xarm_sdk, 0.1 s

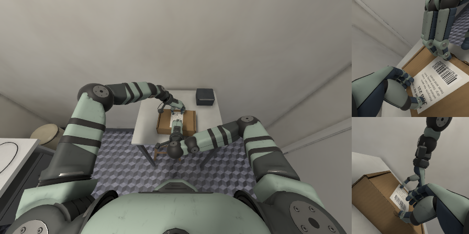R 443 2 104, 44 -4 -90, 89 -7 44, 26, tips 13 20 105, 17 59 105, 3 59 105, -10 59 102. L 559 -10 88, 0 0 -100, -10 100 0, 40, tips 13 -13 105, 17 -65 105, 3 -65 105, -10 -66 102. Base. Head 0 56. Camera 125 0 687, 56 0 -83, 0 -100 0
right.set_servo_cartesian([443.4, 1.7, 104.1, 153.8, 0.0, 85.2])
right.set_gripper_position(277)
right.move_thumb(13.0, 19.7, 104.6)
right.move_index(17.4, 58.7, 104.8)
right.move_middle(3.0, 58.6, 105.0)
right.move_ring(-10.5, 58.6, 102.2)
left.set_servo_cartesian([559.2, -9.8, 87.7, -179.9, -0.1, -174.4])
left.set_gripper_position(417)
left.move_thumb(12.9, -13.1, 104.7)
left.move_index(17.5, -65.2, 105.2)
left.move_middle(3.2, -65.2, 105.1)
left.move_ring(-10.2, -66.0, 102.3)
base.move(0.0, 0.0, 0.0)
head.move(0.1, 56.0)

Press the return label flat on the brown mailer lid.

right.set_servo_cartesian([444.6, 2.0, 103.5, 153.8, 0.0, 85.3])
right.move_thumb(12.9, 19.3, 104.5)
right.move_index(17.4, 59.2, 104.8)
right.move_middle(3.0, 58.7, 105.0)
right.move_ring(-10.5, 58.7, 102.1)
left.set_servo_cartesian([558.9, -8.9, 84.3, -180.4, -0.4, -174.3])
left.set_gripper_position(441)
left.move_index(17.5, -65.0, 105.2)
left.move_middle(2.5, -71.1, 106.4)
left.move_ring(-10.3, -65.7, 102.3)
